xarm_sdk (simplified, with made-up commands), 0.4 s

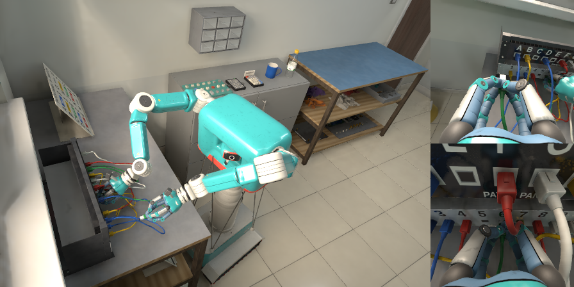R 681 -153 84, 82 -20 -54, -53 -62 -57, 1, tips 0 0 120, 6 0 124, 0 15 123, -15 0 123. L 612 94 196, 88 -26 -40, 15 -64 76, 5, tips 0 3 121, 7 0 121, 0 -15 122, -15 0 122. Base. Camera 992 663 1164, -58 -49 -66, -73 67 14
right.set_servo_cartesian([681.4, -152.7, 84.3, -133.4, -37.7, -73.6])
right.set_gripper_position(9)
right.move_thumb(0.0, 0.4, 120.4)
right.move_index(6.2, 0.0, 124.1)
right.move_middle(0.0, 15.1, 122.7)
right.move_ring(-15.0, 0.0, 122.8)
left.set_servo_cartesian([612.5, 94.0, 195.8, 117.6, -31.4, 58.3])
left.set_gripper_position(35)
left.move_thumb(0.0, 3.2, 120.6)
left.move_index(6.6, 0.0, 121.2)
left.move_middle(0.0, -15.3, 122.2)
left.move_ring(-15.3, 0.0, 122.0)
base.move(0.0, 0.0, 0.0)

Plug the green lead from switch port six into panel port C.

right.set_servo_cartesian([691.7, -156.0, 82.7, -133.5, -37.6, -73.5])
right.set_gripper_position(0)
right.move_thumb(0.0, 21.4, 102.1)
right.move_index(-32.7, 0.0, 86.2)
right.move_middle(0.0, -20.9, 92.7)
right.move_ring(20.9, 0.0, 92.8)
left.set_servo_cartesian([612.7, 93.8, 195.6, 117.7, -31.4, 58.3])
left.set_gripper_position(0)
left.move_thumb(0.0, -11.0, 110.4)
left.move_index(-17.5, 0.0, 103.1)
left.move_middle(0.0, 10.7, 104.2)
left.move_ring(9.7, 0.0, 107.0)
